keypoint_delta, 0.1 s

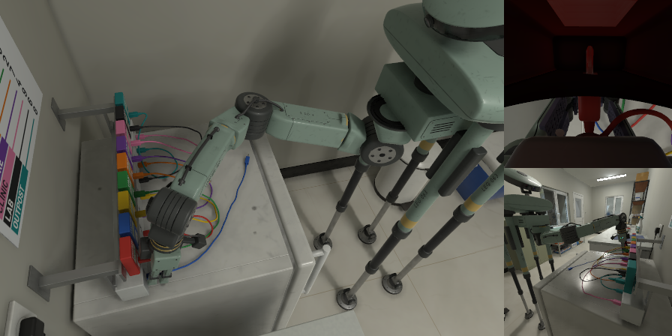R -178 773 305, -25 96 -7, -26 0 97, 22. Base. Camera 821, 4 78 62, 100 -5 0

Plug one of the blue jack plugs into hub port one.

R501500500500500500500500500 B500500500
